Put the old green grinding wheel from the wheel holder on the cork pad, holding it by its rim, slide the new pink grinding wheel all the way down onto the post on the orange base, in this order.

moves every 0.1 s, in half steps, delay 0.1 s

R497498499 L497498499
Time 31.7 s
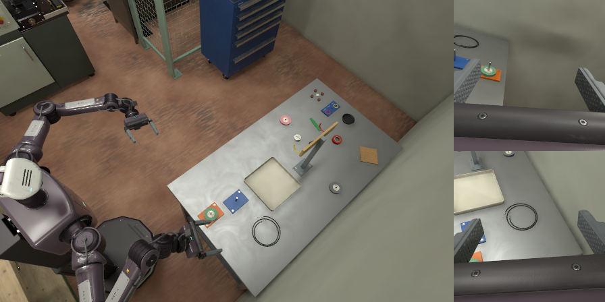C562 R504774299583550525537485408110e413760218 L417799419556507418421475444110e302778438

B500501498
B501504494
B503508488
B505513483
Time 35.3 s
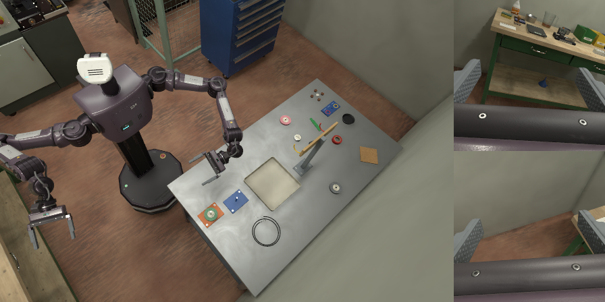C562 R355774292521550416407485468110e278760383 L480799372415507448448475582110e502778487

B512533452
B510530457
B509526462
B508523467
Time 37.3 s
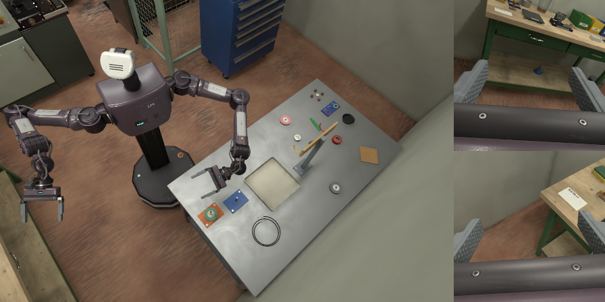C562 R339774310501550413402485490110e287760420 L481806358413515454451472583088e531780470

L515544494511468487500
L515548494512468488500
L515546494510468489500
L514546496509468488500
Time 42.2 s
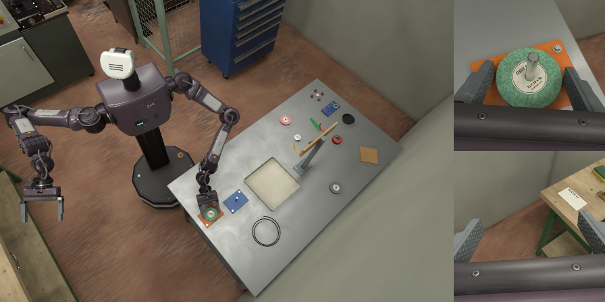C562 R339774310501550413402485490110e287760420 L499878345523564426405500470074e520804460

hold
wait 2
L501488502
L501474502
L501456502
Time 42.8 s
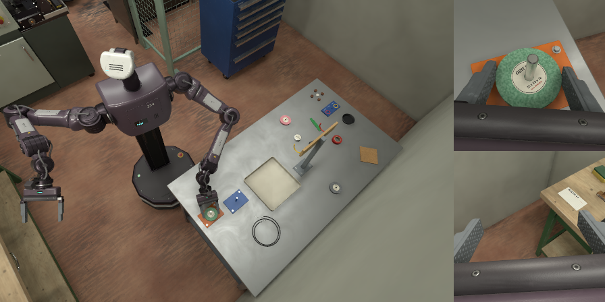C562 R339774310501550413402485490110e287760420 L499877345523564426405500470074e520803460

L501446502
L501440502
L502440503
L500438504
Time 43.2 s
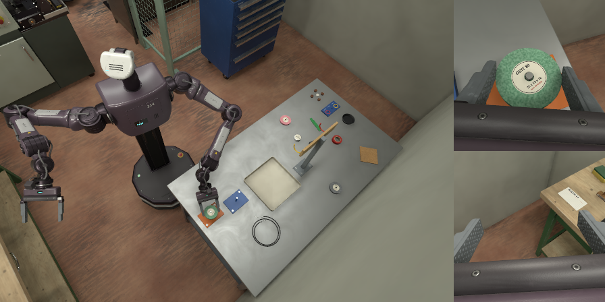C562 R339774310501550413402485490110e287760420 L499866345523564426405500470074e522800462

L498442513
L490456531
L486470548
L482482564
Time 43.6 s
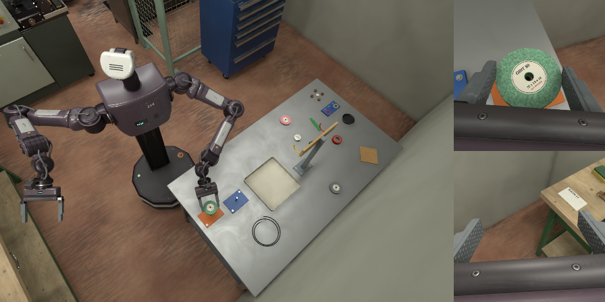C562 R339774310501550413402485490110e287760420 L498855349523564426405500470074e525797466

L481490574
L482496561
L489498541
L496500521
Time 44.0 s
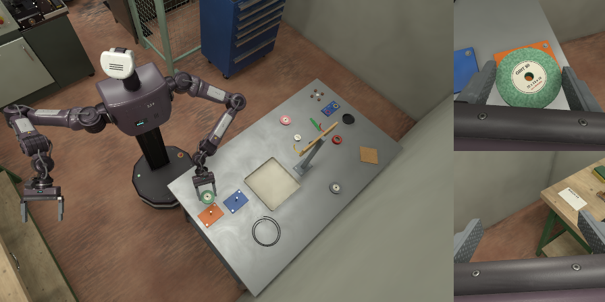C562 R339774310501550413402485490110e287760420 L494853362523563426405500470074e528794475

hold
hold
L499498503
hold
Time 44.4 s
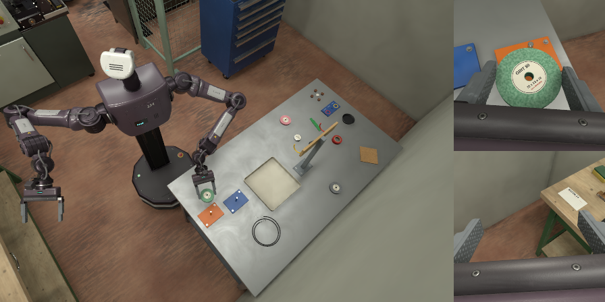C562 R339774310501550413402485490110e287760420 L493853364523564426405500470074e528794477

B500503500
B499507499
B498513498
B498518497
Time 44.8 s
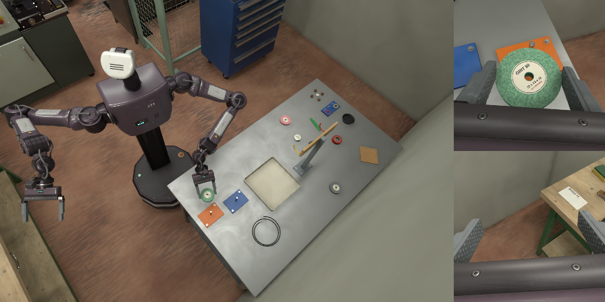C562 R339774311501550413402485491110e288760421 L494853365523564426405500470074e529794478

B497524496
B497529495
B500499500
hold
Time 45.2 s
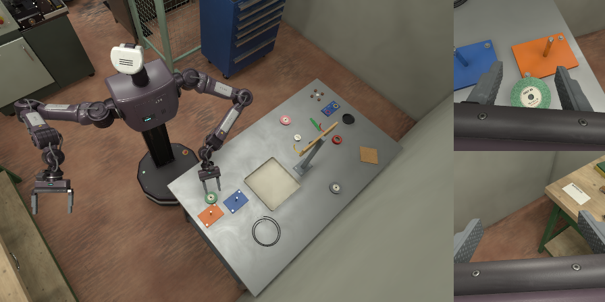C562 R347774319499550413402485492110e296760429 L502853371522563426404499471060e537794483

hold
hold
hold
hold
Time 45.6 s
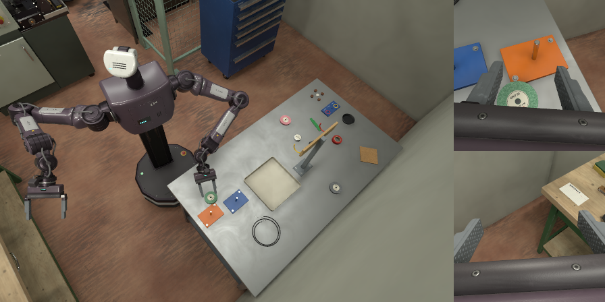C562 R340776314500551414401486491110e293760426 L496853366523564426404501471060e534794480

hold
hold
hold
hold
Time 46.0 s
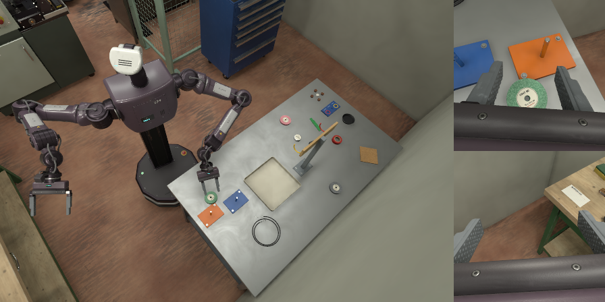C562 R344774316500550413402485491110e293760426 L499853368522563426404499471060e534794481

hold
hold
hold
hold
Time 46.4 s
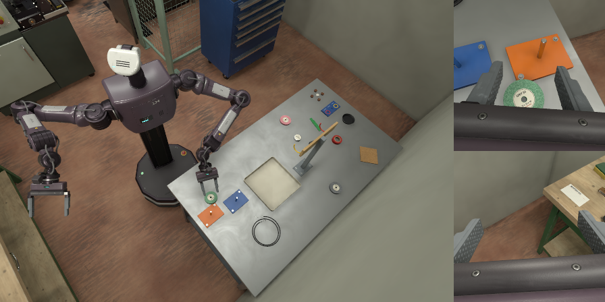C562 R343774316500550413402485491110e293760426 L498853368523563426404500471060e534794481

hold
L497514506501494502534
L495532515503488501500
L493548523504482500500
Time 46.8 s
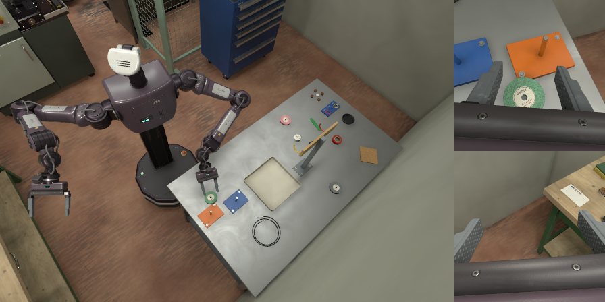C562 R343774316500550413402485491110e293760426 L498855369524564427405499468060e534795481

L493554527505478501500
L493546523504482502500
L496532516501486502500
L496516509
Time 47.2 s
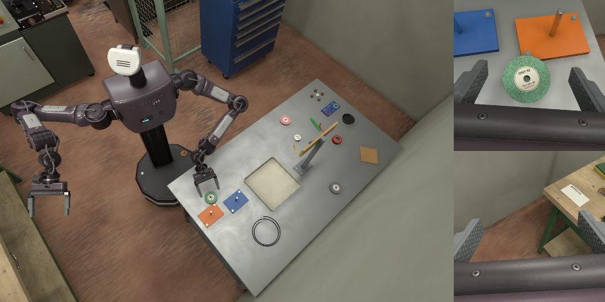C562 R343774316500550413402485491110e293760426 L496866373533567433411500455094e531800478

L500504504500498500500
hold
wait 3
L500500504
hold
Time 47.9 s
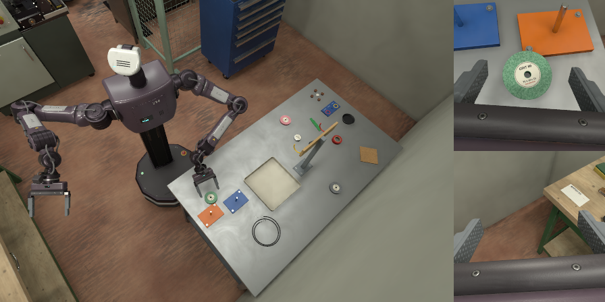C562 R343774316500550413402485491110e293760426 L496867374535567434412500453094e531801477

hold
hold
L502506496495500496500
L506512490490500492500
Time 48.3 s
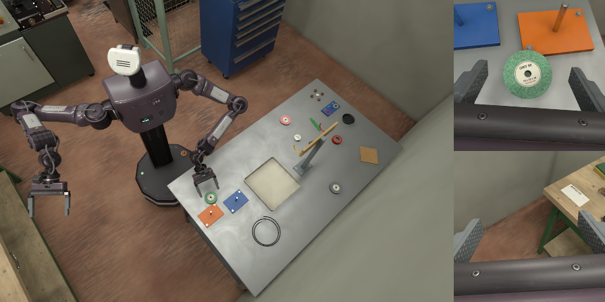C562 R343774316500550413402485491110e293760426 L496867374535567434412500453094e531801477

L508516486487500489500
L511518487486500487500
L510518489489500490500
L507518492
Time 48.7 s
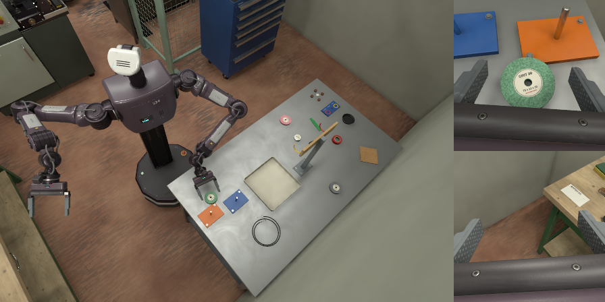C562 R343774315500550413402485491110e293760426 L498871370540557428412503453094e530797468

L502524496497500499500
L501526502
L500526504
L499522503
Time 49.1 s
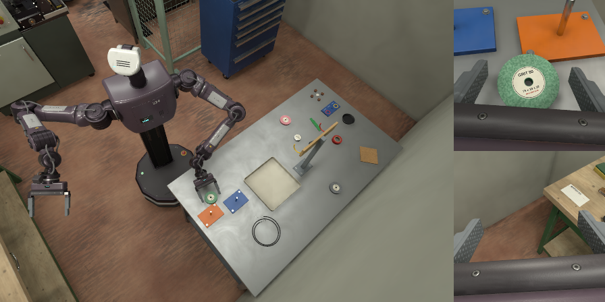C562 R343774316500550413402485491110e293760426 L499877369541556428412503453094e528798464

L499514503
hold
hold
L502498503500500500466
hold
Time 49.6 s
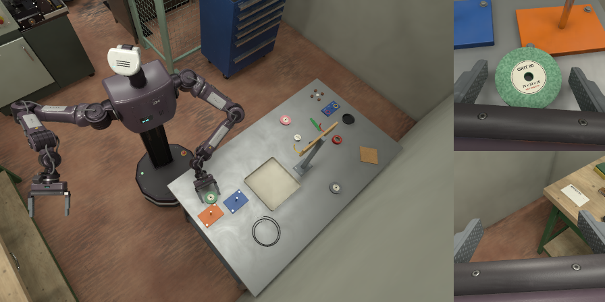C562 R343774316500550413402485491110e293760426 L499879369541556428412503453094e527800463

L501498502
hold
hold
hold
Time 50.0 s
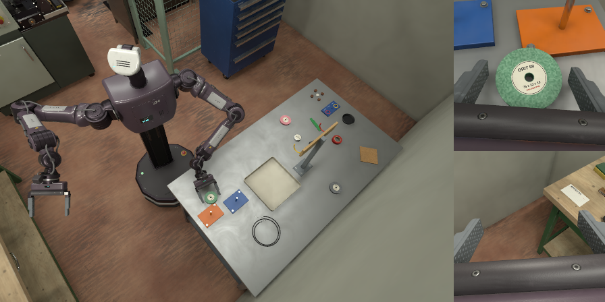C562 R343774316500550413402485491110e293760426 L499879369541556428412503453086e528800463

hold
hold
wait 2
L499480503
L499460503
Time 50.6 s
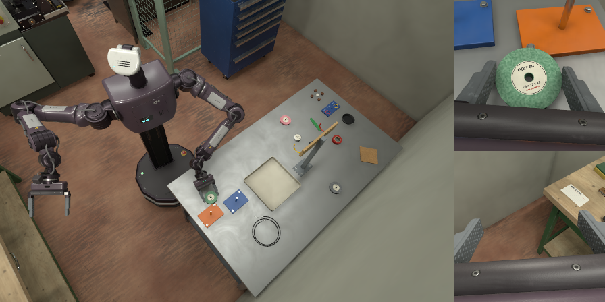C562 R343774316500550413402485491110e293760426 L499879369541556428412503453074e527800463

L500436500
L502422499
L502416499
L502418499
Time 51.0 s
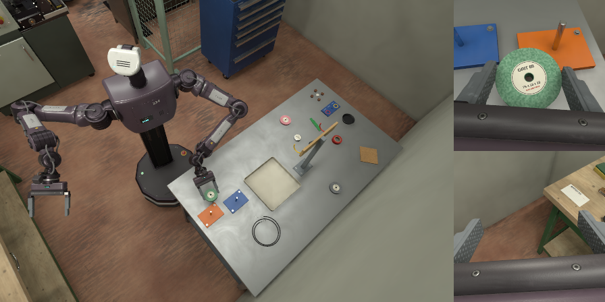C562 R343774316500550413402485491110e293760426 L499865369541556428412503453074e531796467

L501436497
L503458498
L503478501
hold
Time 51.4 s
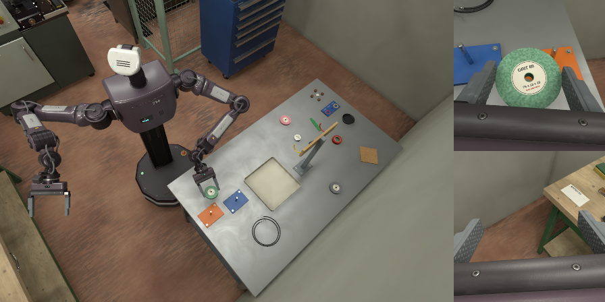C562 R343774316500550413402485491110e293760426 L499853368541556428412503453074e533795473

hold
hold
B500502500
B499505499
B497510498
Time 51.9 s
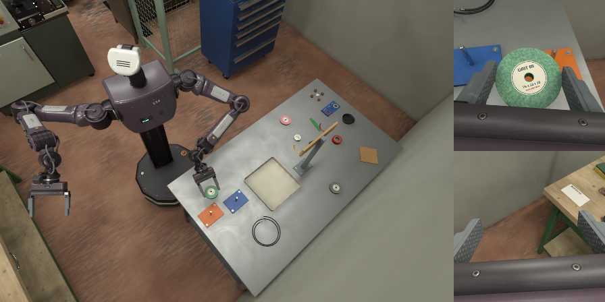C562 R343774316500550413402485491110e293760426 L499852368541556428412503453074e533795474

B496515496
B495521495
B494526494
B493530493
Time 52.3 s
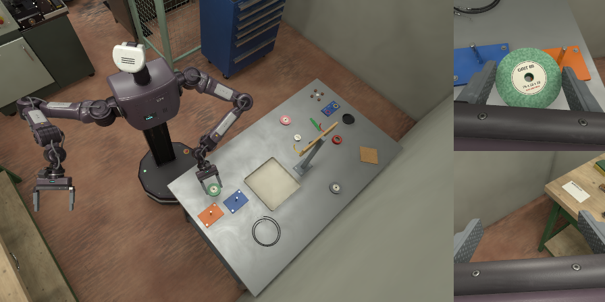C562 R347774322499550413401485493110e297760432 L503852372540556427411503454074e538795477

B492535492
B491540491
B490544489
B489547488
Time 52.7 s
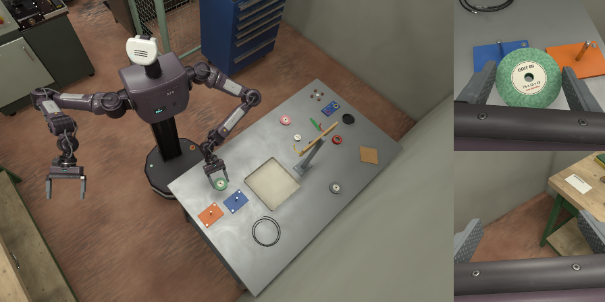C562 R355774335497550414401485495110e308760445 L513852381538556426410503456074e549795485

B488551488
B488555487
B487558486
B486561486
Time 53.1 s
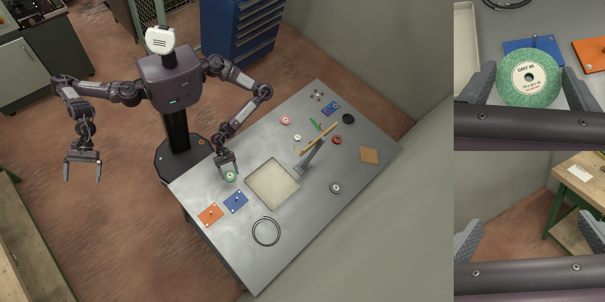C562 R367774354493550414401485499110e323760465 L526852394535556425408503460074e566795495

B485564485
B485567484
B485568484
B485569484
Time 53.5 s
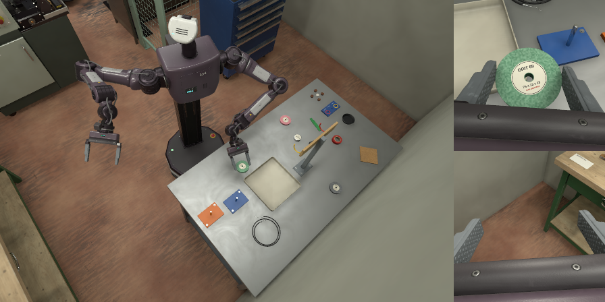C562 R383774376489550414401485504110e344760489 L544852408531556423407503464074e588795508

B484570483
B484571483
B484571483
B484571483
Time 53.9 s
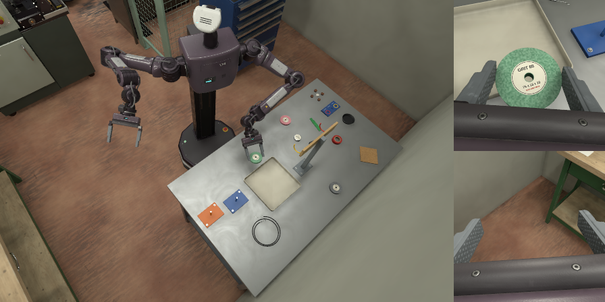C562 R401774399485550415402485509110e368760514 L564852423527556422405503469074e613795520

B484571483
B484571483
B485570484
B485568484
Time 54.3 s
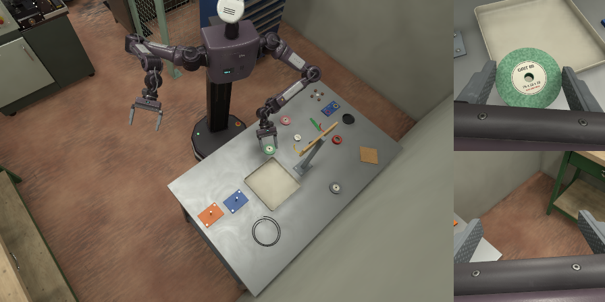C562 R421774422480550416402485514110e394760538 L585852437523556420403503474074e638795531

B485565485
B486562485
B487560486
R498500501 B487558486
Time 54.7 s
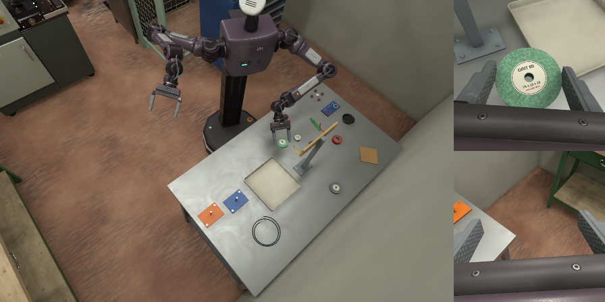C562 R440774441476550417403485519110e419760559 L604852449519556419402503479074e663795540

B487554487
B488550488
B489547489
B490543490
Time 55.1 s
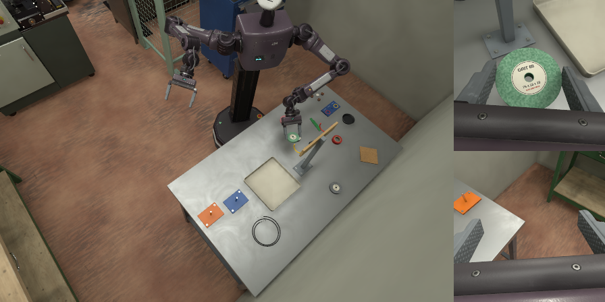C562 R457774456473550418404485522110e440760575 L621852458516556419402503483074e683795547

B491538491
B493533492
B494529493
B494524494
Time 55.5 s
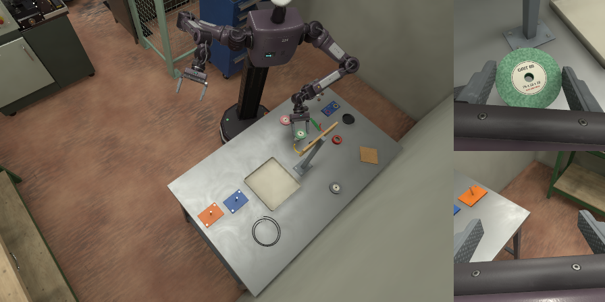C562 R469774467471550418404485525110e456760586 L633852463514556418401503485074e698795551

B495519495
B497514497
B498509498
hold
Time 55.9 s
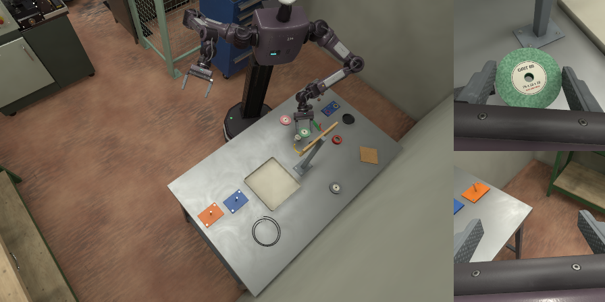C562 R474774472470550419405485526110e464760592 L638852466513556418401503487074e706795553

hold
hold
hold
hold
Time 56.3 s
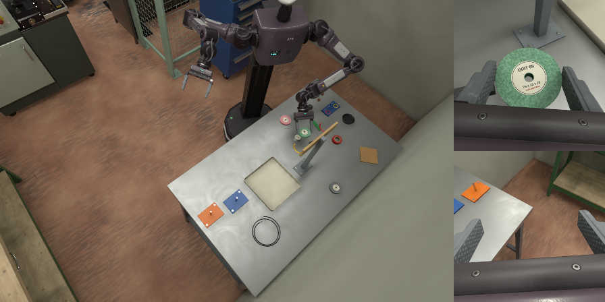C562 R474774471470550419405485526110e465760593 L638852466513556418401503487074e707795554

hold
hold
hold
hold
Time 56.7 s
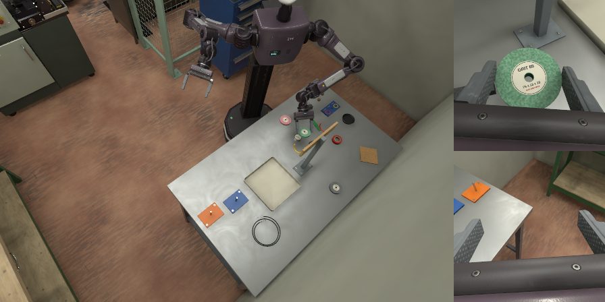C562 R474774472470550419405485526110e465760593 L638852466513556418401503487074e707795554

L522502501500498500500
L547506498501494502500
L575510493502490503500
L597514492504486502500
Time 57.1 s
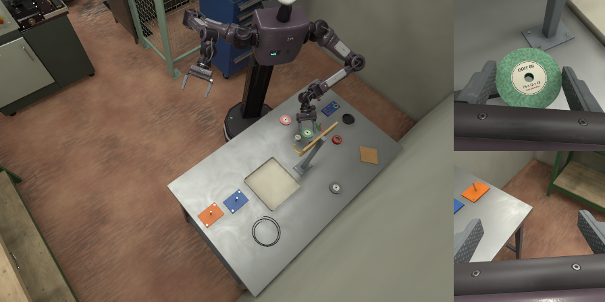C562 R474774471470550419405485526110e465760593 L645853465515557419401502484074e708794556

L608514490504486502500
L610514489504486502500
L610514489504484502500
L610516489504484502500
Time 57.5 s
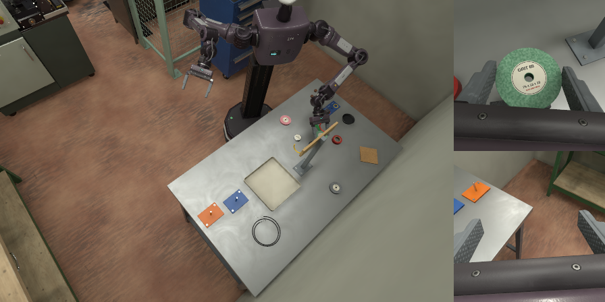C562 R474774472470550419405485526110e465760593 L668857463522559423404501473074e714792566

L610516489504486502500
L610516489504486502500
L610514489504484502500
L610514489503484501500
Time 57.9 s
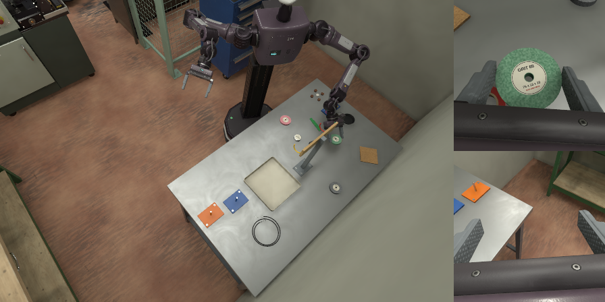C562 R474774472470550419405485526110e465760593 L693861460530562428407500462074e716789571

L608514490504486502500
L610514489504486502500
L610514489504484502500
L605512490504484502500
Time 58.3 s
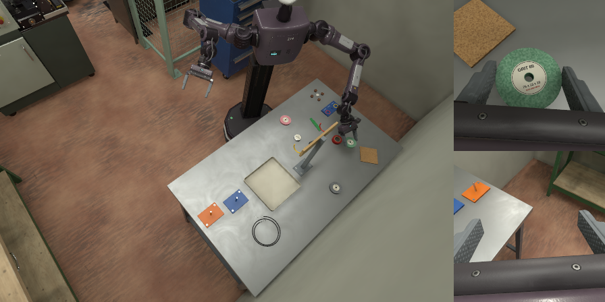C562 R474774472470550419405485526110e465760593 L717865457537565433412500452074e717789572

L602512492503486501500e494500478
L594512491503488501500
L571508495501490502500
L546504499501492502500
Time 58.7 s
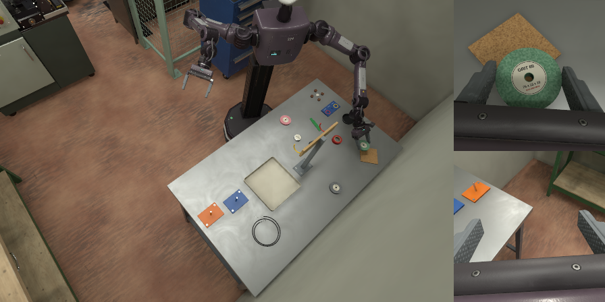C562 R474774471470550419405485526110e465760593 L739868455542567439418500443074e716789568

L522500501
hold
hold
hold
hold
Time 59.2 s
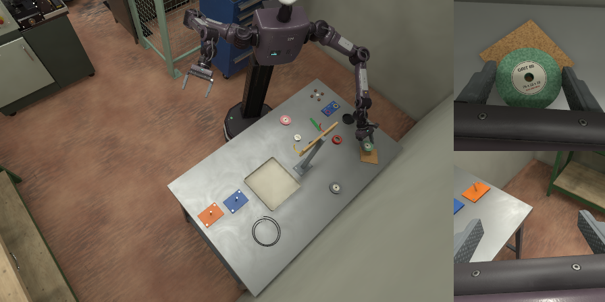C562 R474774472470550419405485526110e465760593 L743869454543568440419500441074e715790567

L497498502
hold
L497498502
hold
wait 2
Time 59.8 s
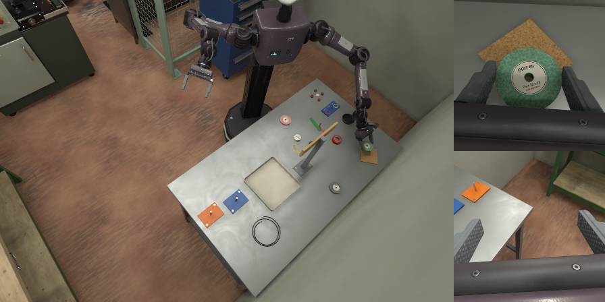C562 R474774472470550419405485526110e465760593 L742869454543568440419500441074e715790567

L508506490
L518516480
L525524471
L527526468
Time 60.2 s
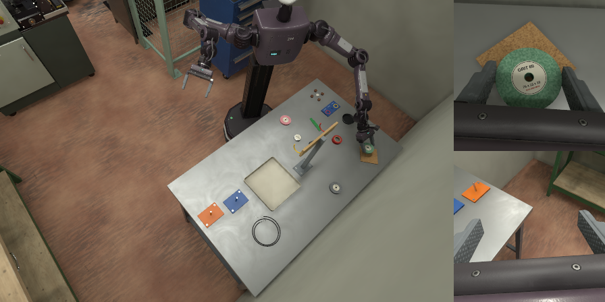C562 R474774472470550419405485526110e465760593 L745872451543568440419500441074e713791564

L522520473
L514514485
L509510492
L507508496
